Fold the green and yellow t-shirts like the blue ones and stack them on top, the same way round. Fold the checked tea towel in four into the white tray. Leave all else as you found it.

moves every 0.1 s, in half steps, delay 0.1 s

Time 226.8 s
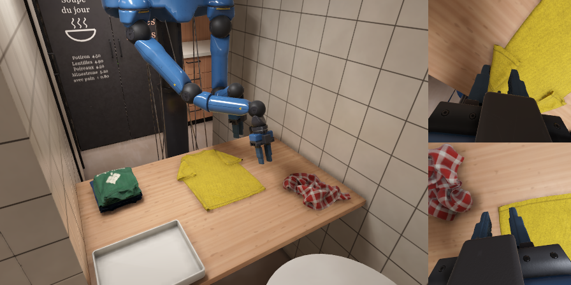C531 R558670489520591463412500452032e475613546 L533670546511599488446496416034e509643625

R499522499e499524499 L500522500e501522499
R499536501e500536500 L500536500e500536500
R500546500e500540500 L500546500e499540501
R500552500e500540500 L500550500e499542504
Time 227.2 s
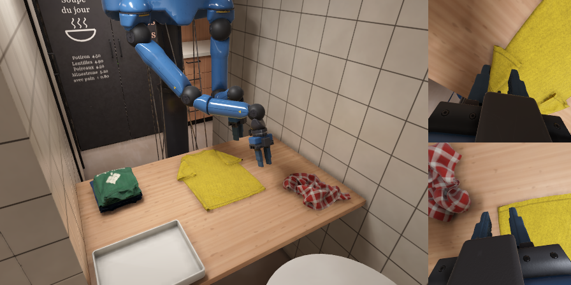C531 R558676489520591463412500452032e475620546 L533676546511599488446496416034e509650625

R500544500e500540500 L500544500e499540501
R500538500e500540500 L500538500e500540500
R500538500e500540500 L500538500e500540500
R499540501e500540500 L500540500e500540500
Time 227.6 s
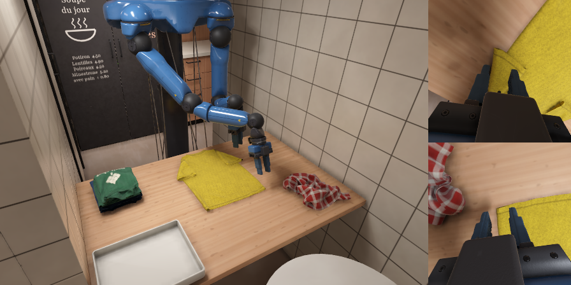C531 R558686488520591463412500452032e475629545 L533686546511599488446496416034e509659625

R500538500e500540500 L500538500e500540500
R500538500e500540500 L500538500e500540500
R500534500e500540500 L500534500e500540497
R500526500e500540500 L499526501e502540493
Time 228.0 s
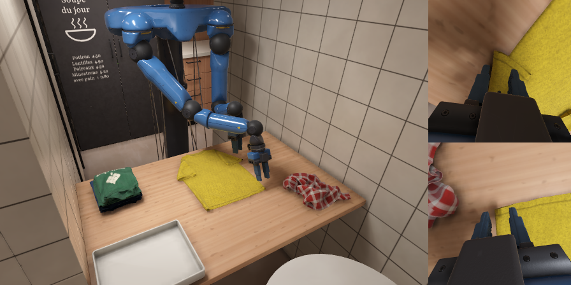C531 R558695488520591463412500452032e475638545 L533695546511599488446496416034e509668625

hold
hold
L500500500
hold
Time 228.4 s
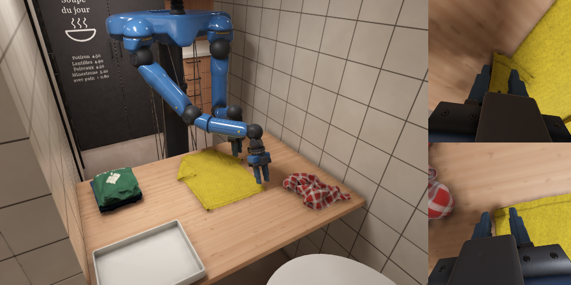C531 R558697488520591463412500452032e475641545 L533697546511599488446496416034e509671624

hold
R500504500 L500504500
R500510500 L500508500503500500500
R500514500 L500514500
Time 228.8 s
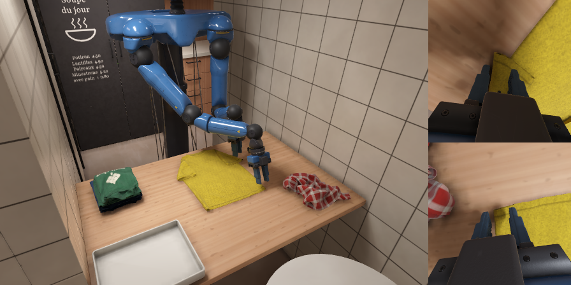C531 R558698488520591463412500452032e475641545 L533698546511599489446496416034e509671624

R499518501 L499518499504500501500
R499522501 L497522500504500501500
R499524499 L500522500504500501500
R499522499 L500522500504500501500
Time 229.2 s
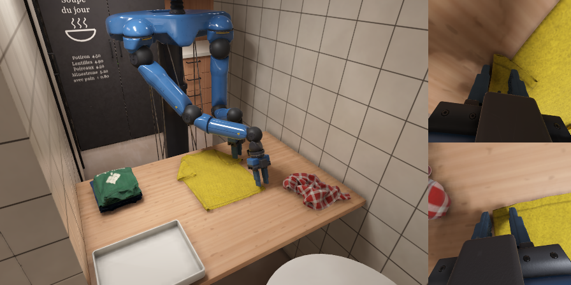C531 R558702489520591463412500452032e475640545 L533702546510599492446498416034e509671624

R500518500 L499520499504500501500
R500514500 L499516501
R500510500 L500510500
hold
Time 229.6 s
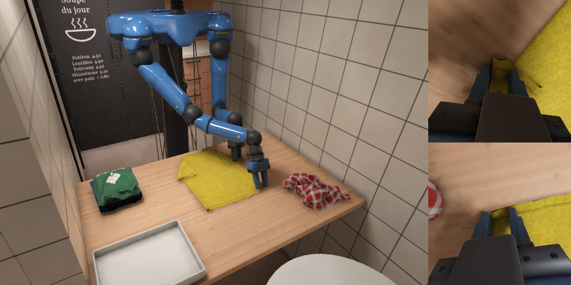C531 R558705488520590463412500452032e476640545 L533706546509599494446500416034e509670624

L500504500
L500504500503500500500
hold
hold
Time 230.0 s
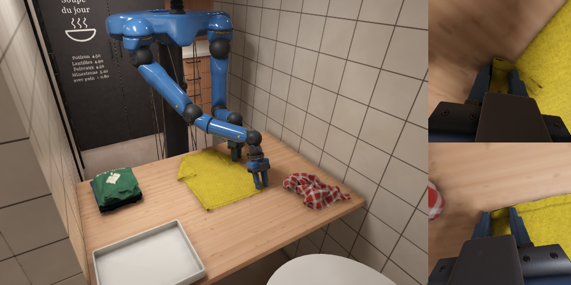C531 R558705488520590462412500452032e476639545 L533706546509599495446500416034e510671623

R497508500503500500490 L500504500500500500466
R496508499503500500490 L499504499
R494508497500500500490 L497504497
R492508497 L497504494
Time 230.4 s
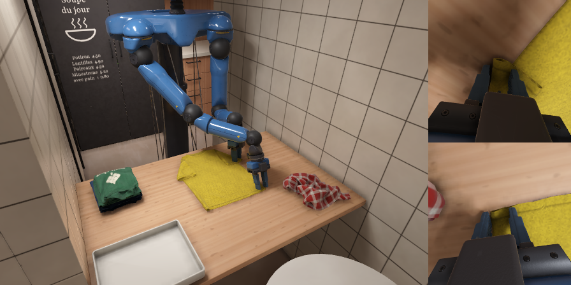C531 R558705488520591463412500452032e475640545 L533706546509599494447500415034e510671623

R490508496501500501490 L496504493
R492508497503500500490 L496504493
R493508498500500500490
R496508499500500500494 L499504499
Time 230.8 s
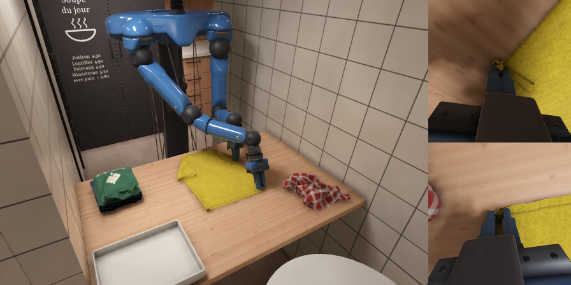C531 R557705487521591463412500452010e474641545 L532706544509599494447500415005e510670622

R497508500501500501495
R497508500 L500504497
hold
hold
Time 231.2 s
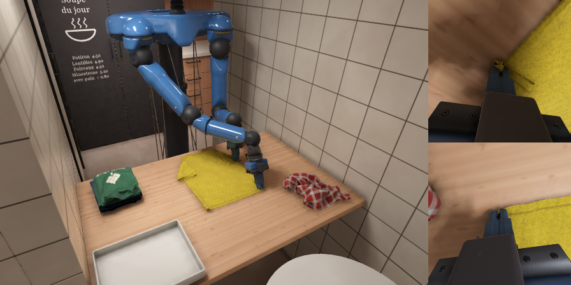C531 R557705487520591463412500452004e474641545 L532706544509599495447500416005e510670622

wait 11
R497504500 L499498499499500501500
R496500499 L496492499496504501500
R494492497 L494482500491506503500
R493482498 L492472500490508504500
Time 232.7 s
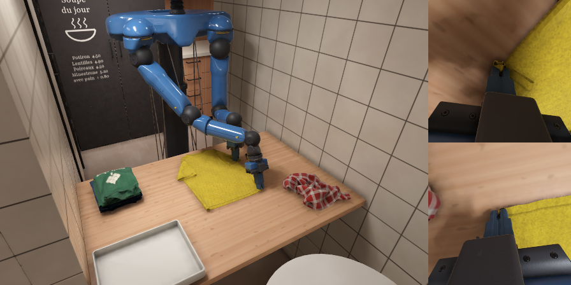C531 R556705487520591463412500452004e473642545 L531705544508599492445498417005e509671623

R490478498 L490466498487512507500
R492478497 L487466498487512507500
R493480496 L487470496486512508500
R492484494 L487476493487512510500
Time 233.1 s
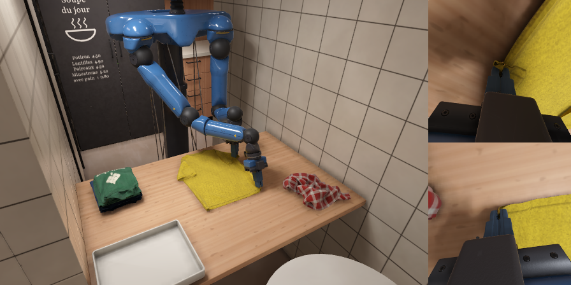C531 R554700486520591463412500452004e472643545 L529698544502598482439487422005e509671626

R487488493 L482480490488514514500
R485490493 L476480487488516517500
R483488491 L473480484487516518500
R482488490 L471482481488516520500
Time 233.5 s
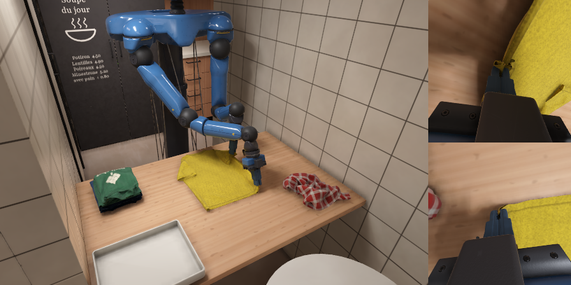C531 R552698485520591463412500452004e469645545 L524693541489596474433473431004e509671626

R482492490 L471488481488518520500
R482496490 L469492482488518517500
R483498491 L472496482487518512500
R483500491 L473500484488518511500
